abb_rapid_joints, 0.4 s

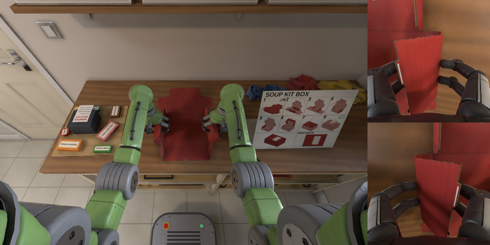R joints -2 -4 64 44 55 -130 -40, 536 -150 67, 1 14 -99, -1 99 14, 39, tips 18 -26 128, 18 30 131, -18 30 131, -18 -25 128. L joints -4 -6 67 42 53 -127 -38, 532 129 65, 1 -14 -99, -1 99 -14, 39, tips 18 26 128, 18 -29 131, -18 -29 131, -18 26 127. Torso joints 771. Base. Head 0 55. Camera 101 0 748, 57 0 -82, 0 -100 0
T_ROB_R: MoveAbsJ [-1.6,-4.4,64.0,44.5,55.1,-129.9,-40.2], vmax, fine, tool0;
T_ROB_R: g_MoveTo 39.4;
T_ROB_R: Set_thumb [18.4,-25.9,128.3];
T_ROB_R: Set_index [18.4,29.5,130.7];
T_ROB_R: Set_middle [-18.4,29.8,130.6];
T_ROB_R: Set_ring [-18.4,-25.1,128.0];
T_ROB_L: MoveAbsJ [-4.4,-6.2,67.1,42.1,53.1,-127.0,-38.3], vmax, fine, tool0;
T_ROB_L: g_MoveTo 39.3;
T_ROB_L: Set_thumb [18.4,26.0,127.5];
T_ROB_L: Set_index [18.4,-29.3,130.6];
T_ROB_L: Set_middle [-18.4,-29.3,130.6];
T_ROB_L: Set_ring [-18.4,25.6,127.3];
Set_torso [771.5];
Set_base [0.0,0.0,0.0];
Set_head [0.0,55.0];

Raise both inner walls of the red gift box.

T_ROB_R: MoveAbsJ [2.3,-4.7,65.0,44.0,57.1,-131.6,-42.6], vmax, fine, tool0;
T_ROB_R: g_MoveTo 36.6;
T_ROB_R: Set_thumb [18.4,-23.3,130.0];
T_ROB_R: Set_index [18.4,29.4,131.1];
T_ROB_R: Set_middle [-18.4,29.5,130.8];
T_ROB_R: Set_ring [-18.4,-25.6,130.5];
T_ROB_L: MoveAbsJ [-0.4,-7.1,68.3,42.1,55.3,-128.8,-40.7], vmax, fine, tool0;
T_ROB_L: g_MoveTo 36.9;
T_ROB_L: Set_thumb [18.4,23.7,130.1];
T_ROB_L: Set_index [18.4,-29.5,130.7];
T_ROB_L: Set_middle [-18.4,-29.5,130.7];
T_ROB_L: Set_ring [-18.4,24.2,130.6];
Set_torso [770.5];
Set_base [-0.2,0.2,0.0];
